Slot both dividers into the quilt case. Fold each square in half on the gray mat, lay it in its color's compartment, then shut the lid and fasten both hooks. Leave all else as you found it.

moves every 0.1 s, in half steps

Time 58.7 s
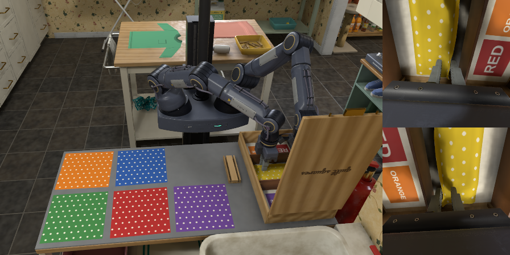C538 R577730479500600500511500401019e515651522 L608730482500600500489500599019e607628548

R497480501 L499478502
R497464501 L499464502
R497450501 L497452501
R497442501 L496444499
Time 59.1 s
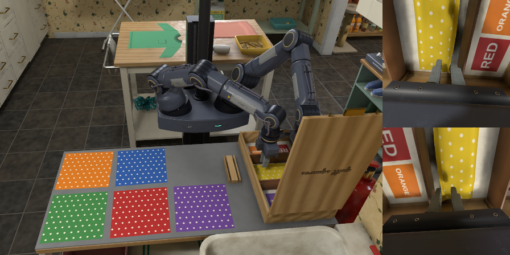C538 R577723478500600500511500401019e514649523 L608723482500600500489500599019e606626550

R498440499 L498438499
R498442499 L497442501
R499446502 L497446501
R499460502 L497460501
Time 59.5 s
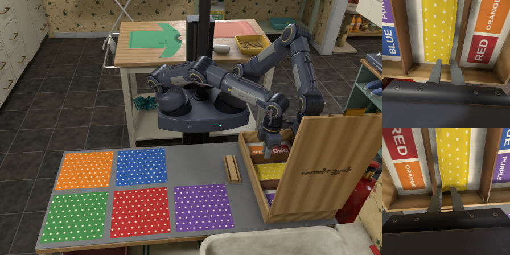C538 R577711478500600500511500401019e514646524 L608711482500600500489500599019e605623554

R497474501 L500472500
R497486501
L497496501
hold
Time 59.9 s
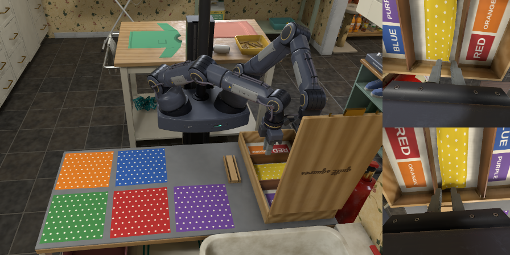C538 R577708478500600500511500401019e514646525 L608708481499600500489500599019e605622555

hold
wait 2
B500495500
B500483500
L495496502 B500468500
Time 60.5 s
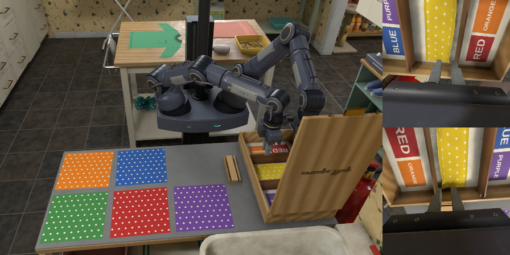C538 R576708478500600500511500401019e512646525 L606708481499600500489500599019e602622555

B499458500
B499459500
B500471500
hold
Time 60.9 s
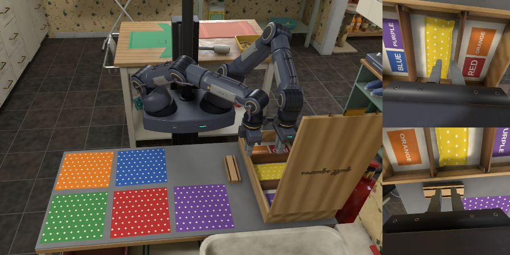C538 R558708476501600500511500401019e496646523 L588708480500600500489500599019e586622553

hold
hold
hold
hold
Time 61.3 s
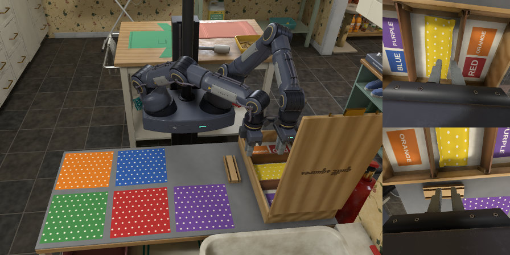C538 R559708476500600500511500401019e496646523 L590708480499600500489500599019e586622553

hold
hold
R496498500500500500503 L497498501500500500503
R487498495 L487498495
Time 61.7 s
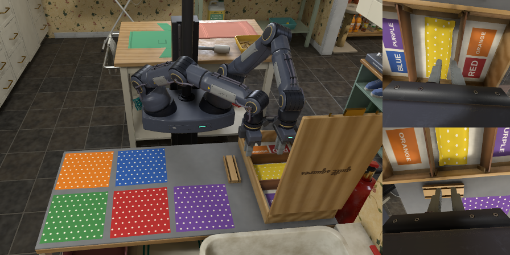C538 R558708476500600500511500401019e495646523 L589708479499600500489500599019e586622553

R475498486500500500508 L473498486500500500508
R456498475 L456498475
R442500467500502500514 L444498466500502500506
R430498458 L431498457498502499500
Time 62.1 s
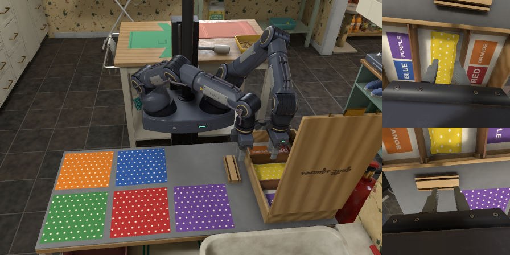C538 R549708470500600500511500401033e490644521 L580708473499600500489499599033e583624548

R427498455500502500507 L426498452498502499507
R427498455 L427498455
R427500455498502499506 L427500455500500500506
R425502454 L426502452
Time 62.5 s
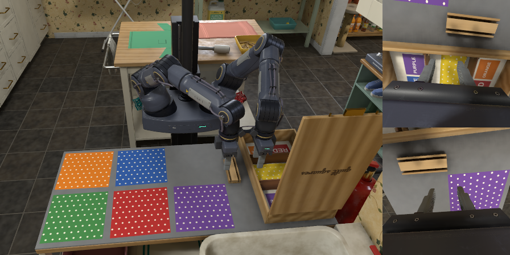C538 R536708461500600500510500400046e481642517 L566708464500600500490500599046e577628539

R424504452 L427506451500502500500
R431512452 L431512450
R434518449 L434518449
R436524448 L436522448498500499500
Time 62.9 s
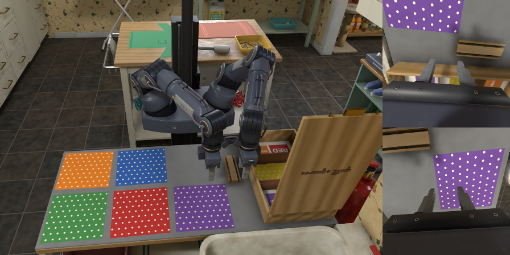C538 R519711448500600500509500400046e473644512 L550711451500600501491499600046e568636528

R435526445 L437526446
R437528446 L437528446
R438530449 L439530447
R441536452 L442536450
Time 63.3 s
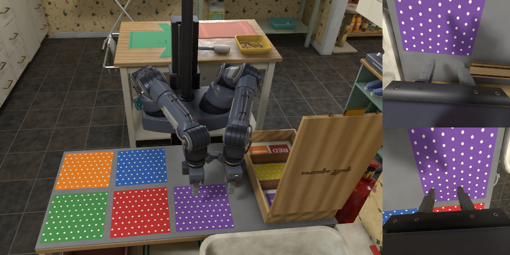C538 R506718437500600500509500400046e469651506 L537718439500600500491500600046e556649517

R448542457 L450542457
R465554469 L464554471
R480562486 L482562487
R494550498 L495552496
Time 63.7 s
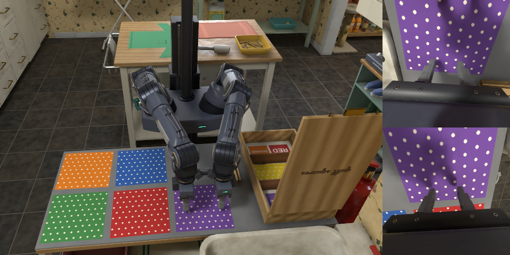C538 R500730431500600500509500400046e467660502 L531730434500600500491500600046e548663510

R499532502 L499534502
R501514503 L500516504
hold
L501498503
hold
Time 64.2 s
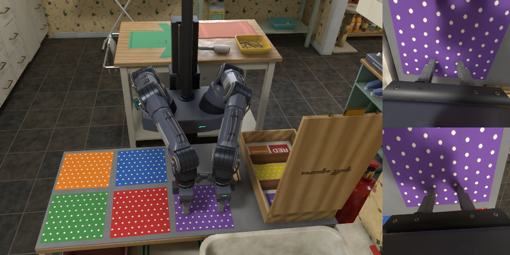C538 R500733431500600500509500400046e467662502 L531733434500600500491500600046e548664510

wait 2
R500500504 L500498504
L502500505
hold
R501498503
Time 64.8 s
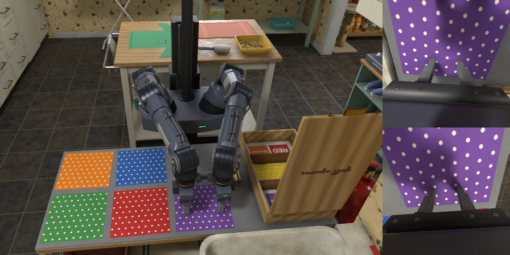C538 R500733431500600500509500400046e467662502 L531733434500600500491500600046e548664510

hold
hold
hold
R499502504 L500502504
R499504504 L500506504
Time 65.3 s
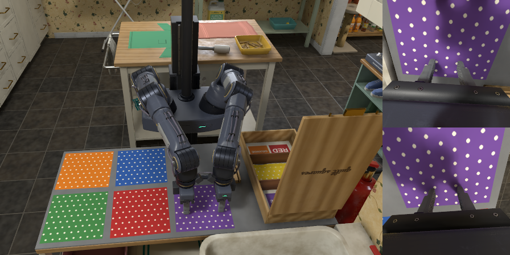C538 R500734431500600500509500400046e467662502 L531734434500600500491500600046e549664510

R499506502 L501506503
R499506502 L499506502
R499506502
R499508502500500500495 L499508502500500500495
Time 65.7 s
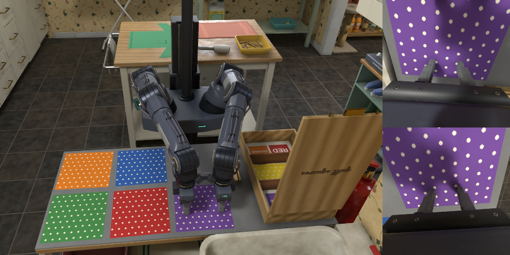C538 R500734431500600500509500400046e467662501 L531734434500600500491500600046e548664510

hold
hold
R499506502 L499506502
R499506502500500500495 L499506502500500500495
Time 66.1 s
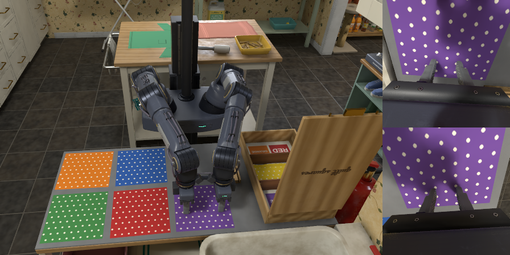C538 R500734431500600500509500400037e467663501 L531734434500600500491500600037e548665510

hold
R499504502
hold
R499504502500500500496 L501506503500500500495
hold
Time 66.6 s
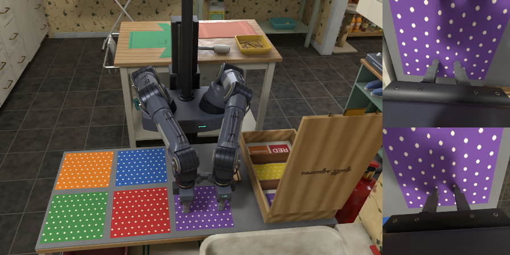C538 R500734431500600500509500400033e467663501 L531734434500600500491500600033e548665510

L501504503
hold
R499506502500500500495 L501506503500500500496
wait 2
R499504502
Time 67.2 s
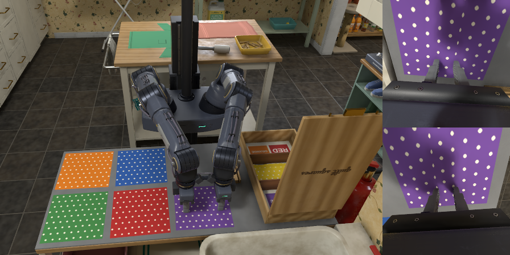C538 R500734431500600500509500400029e467663501 L531734434500600500490500600029e549665510

R499504502500500500495 L499506502500500500494
hold
R499506504
hold
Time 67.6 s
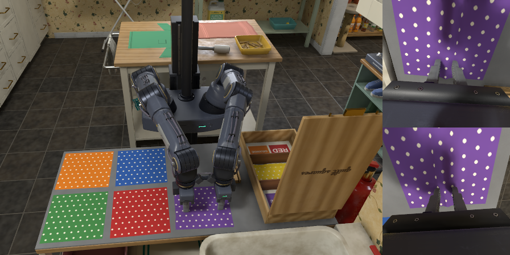C538 R500734431500600500509500400024e467663501 L531734434500600500490500600024e548665510

R499506502500500500495 L500506504500500500496
hold
R499504502
hold
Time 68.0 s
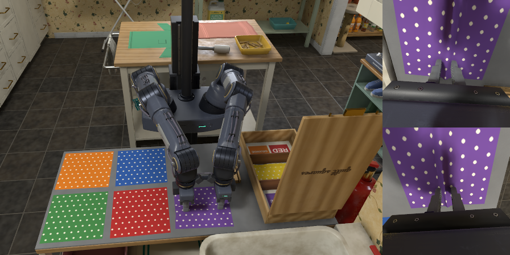C538 R500734431500600500509500400020e467663501 L531734434500600500490500600020e549664510

R499506502500500500495 L499506502500500500495
hold
hold
hold
R499504504500500500492 L501506503500502500492
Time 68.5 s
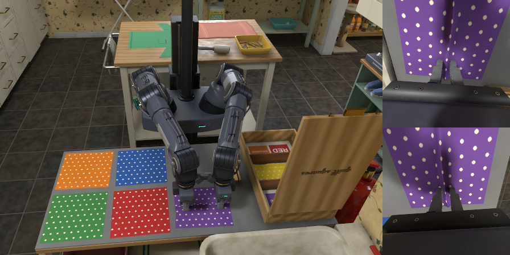C538 R500734431500600500509500400015e467663501 L531734434500600500490500600015e549665510

R499504504500500500492 L501506503500500500492
R499506502500500500495 L501506503500500500495
hold
hold
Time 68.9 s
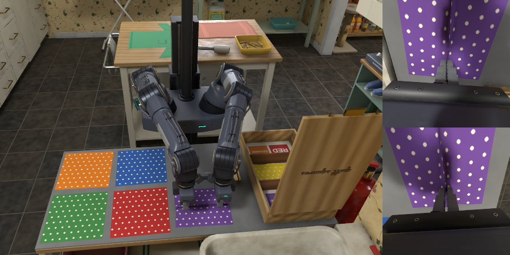C538 R500734431500600500510500400005e467663501 L531734434500600500491500600002e549665510

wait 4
R499504502
hold
hold
R499498504 L500502504
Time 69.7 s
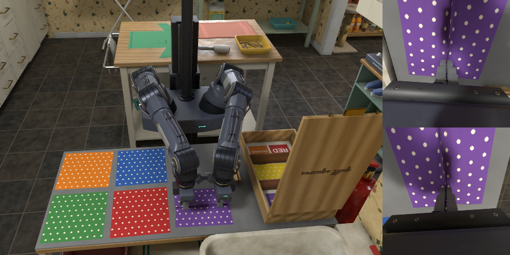C538 R500734431500600500510500400002e467663501 L531734434500600500491500600002e549665510

R499492504 L500494504
R500478506 L500480506
R499466508 L499466508
R498460510 L498460510
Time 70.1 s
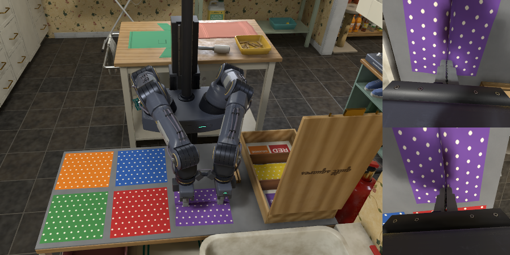C538 R500729432500600500509500400002e467660502 L531729435500600500491500600002e549662511

R498460510 L498460510
R500460511497500501500 L499460513498500499500
R499460513496500500500 L499458515494498498500
R499458515494498500500 L498458516494498500500
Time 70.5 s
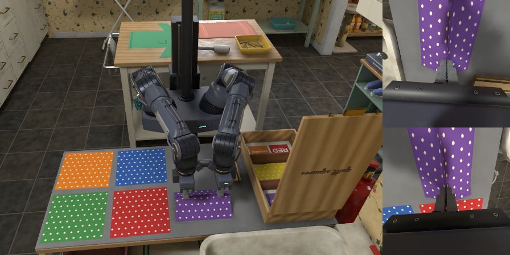C538 R500721434500600498510498400002e465653505 L531721437500600497490503599002e550655513

R497460514494498500500 L498460516494498500500
R499464515494498498500 L499464515
R499466515496498499500 L499466515496498499500
R498474510 L499474513496498499500
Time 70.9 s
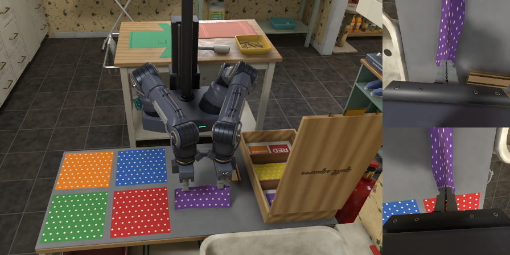C538 R499713436501600494511494401002e462645508 L530714439501600494489506599002e552647517

R500484506497500501500 L499482508
R500492504 L500492504
hold
hold
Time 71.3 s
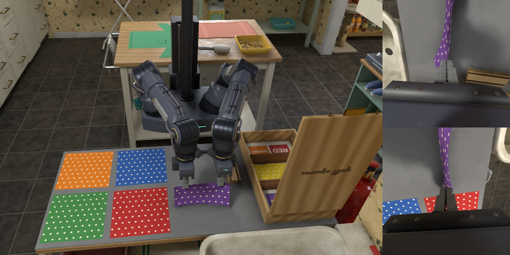C538 R499712436501600493511493401002e462644509 L530712440501600494488507599002e552645519

L499498502
hold
hold
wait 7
R499504504498500499500 L500504504497500501500
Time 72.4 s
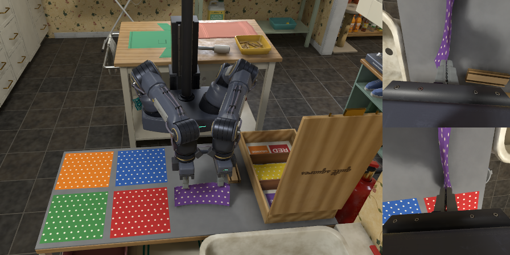C538 R499712436501600493511493401002e462644509 L530712440501600494488506599002e552645519

R499508508496500499500 L499508508496500500500
R497508518492500499500 L498508516492500499500
R496506526490500498500 L497504525490500498500
R496502533488500498500 L496502533487500499500
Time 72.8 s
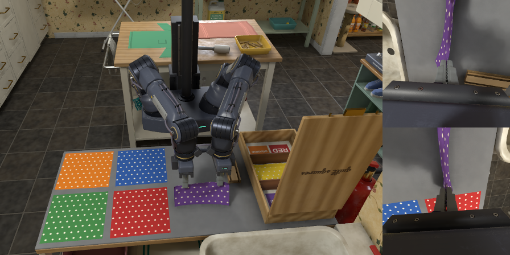C538 R499714439502599488511488401002e459639512 L530714443502599489489511599002e554640522

R495504535487500499500 L497504535487500499500
R497504535487500499500 L496506537487500499500
R497506535488500498500 L496506537488500498500
R495508535488500498500 L497506535488500498500
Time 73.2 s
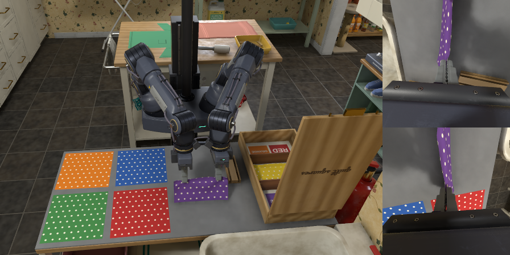C538 R499715445502598480511480403002e455630519 L529715449502598481489520597002e557631530

R495508535487500499500 L495508535487500499500
R496510533487498499500 L498510533487500499500
R496512533487500499500 L496512533487500499500
R496514533487500499500 L497514531488500498500
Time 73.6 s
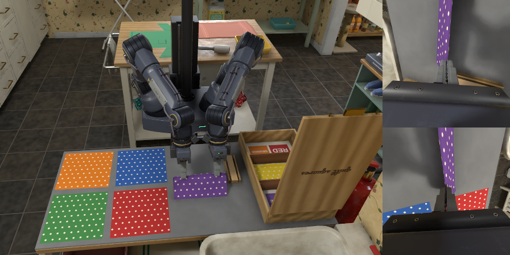C538 R497718453504595470511470405002e453624525 L528718457503596471489530595002e558625536

R497514531487500499500 L497516531486500497500
R497518531488500498500 L497516531485500499500
R497520529486500497500 L497518529485500499500
R496522526484500498500 L497522525485500499500
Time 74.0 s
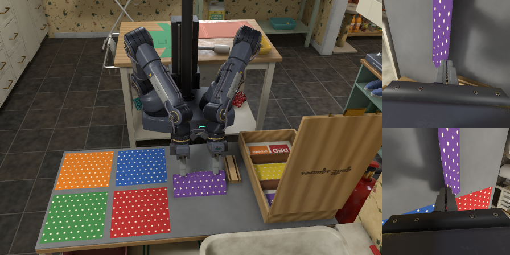C538 R497722459505592462510461408002e454620530 L528722463504592461489539591002e555621541

R497522525483500500500 L497524525484500496500
R498526521483500500500 L498526523484500498500
R497528518484500498500 L497528518484500498500
R499528515485500499500 L499528515484500498500
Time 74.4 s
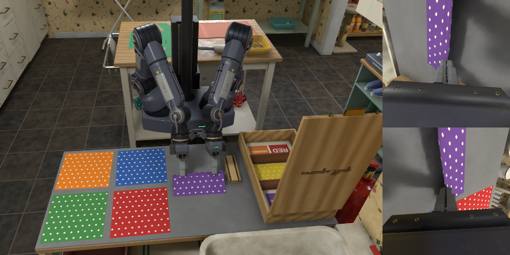C538 R496727463505588452510452413002e463618535 L527727466505588452490548587002e546619544

R499526513485500499500 L498526512484500498500
R499520508487500499500 L499520508488500498500
R498512506490500498500 L500512504492500499500
hold
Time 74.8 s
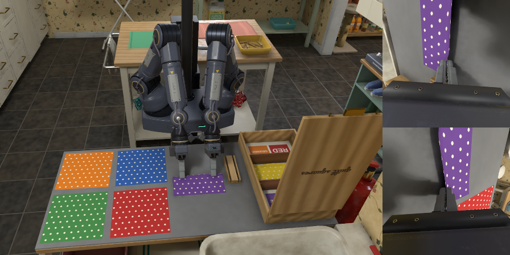C538 R496732465507582444509443418002e481620542 L527732468506582444491557582002e528620547

L501500503
hold
hold
L499498502
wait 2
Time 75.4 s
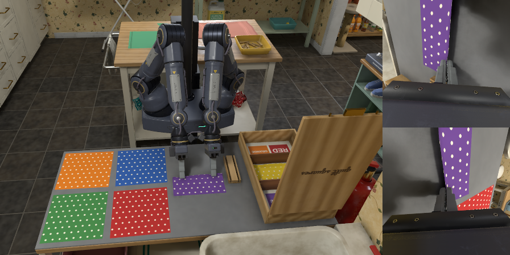C538 R496732465507582443509443419002e483620543 L527732468506582443491557582002e526621547

hold
R501496496500500500512 L501496498500500500512
R501492492500500500524 L501492492500500500524
R502490490 L502490488
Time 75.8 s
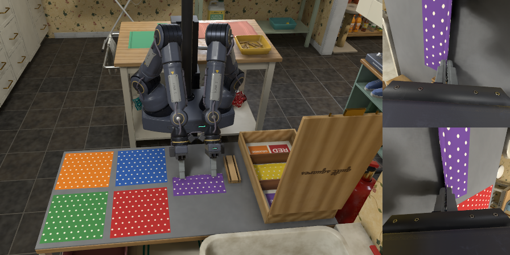C538 R496731463507582443509443418005e481620542 L527732467506582443491557582007e529620547

R501490492 L502490490
R500492496 L500492496
hold
hold
hold
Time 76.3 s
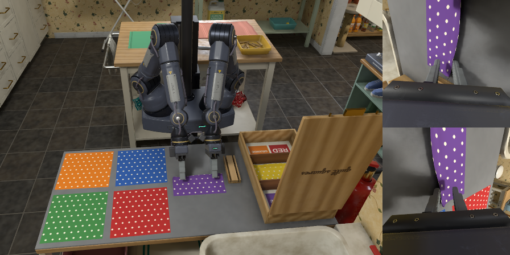C538 R496730462507582443509443419026e478619540 L527731466506582443491557582026e532620546

hold
hold
R502502501 L499500502
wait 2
R499498502 L499500502
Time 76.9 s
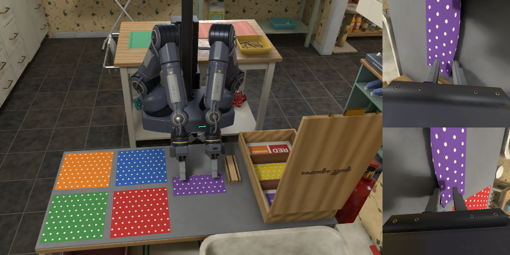C538 R497731462507582443509443419026e478620540 L527731466506582443491557582026e531620546

hold
hold
R499498504502500501500 L501498503502500501500
R500496506506500502500 L500494506506500500500
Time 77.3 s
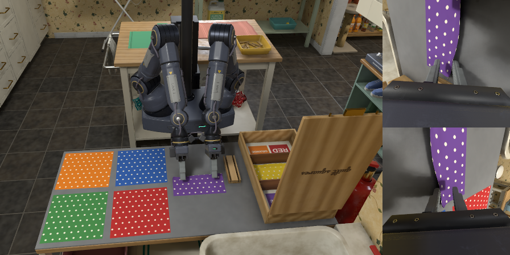C538 R496731462507582444509443418026e477620540 L527731466506582444491557582026e532620545

R499492508510500502500 L499490508511500500500
R498486512515500501500 L498486510515500501500
R497484514516500502500 L499486513515500501500
R499484513516500502500 L499486515516500502500
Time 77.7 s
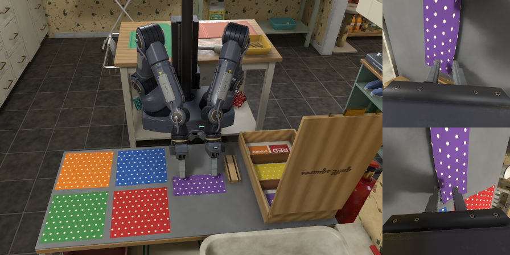C538 R496729464505587452510451413026e463618535 L527729468506587452490549587026e546619544

R500488511513500501500e455504483 L498488512514500503500
R501492509509500499500 L499490508507500503500
L500494504504500501500
hold
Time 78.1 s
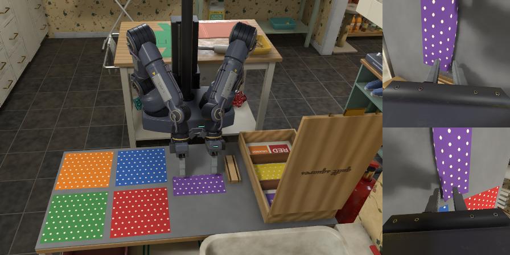C538 R496727466505591458510457410026e456619533 L527727469504591458490542590026e552619543

hold
L499500502
R499498502502500501500
R499500502504500501500 L499500502503500499500
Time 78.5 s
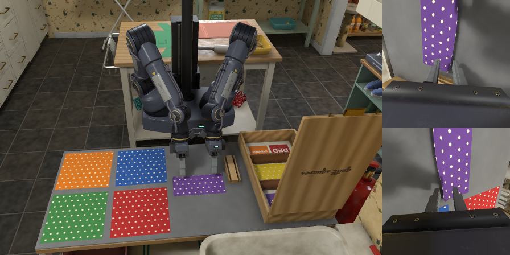C538 R496727466505591459510458410026e456619533 L527727469504591458490542590026e552619543

R499502502508500501500 L499502502508500501500
R499504502513500501500 L499504502515500501500
R499504502518500503500 L502504501518500503500
R500506500522500504500 L502506501523500502500
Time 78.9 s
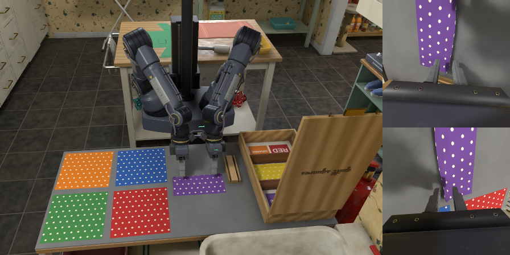C538 R496728466504594467511466406026e453621529 L527728469504594467489533594026e555622540

R499506502525500503500 L499506502523500502500
R499506502525500501500 L499506504525500503500
R499504504523500500500 L499504504525500503500
R500506504523500502500 L501506503525500503500
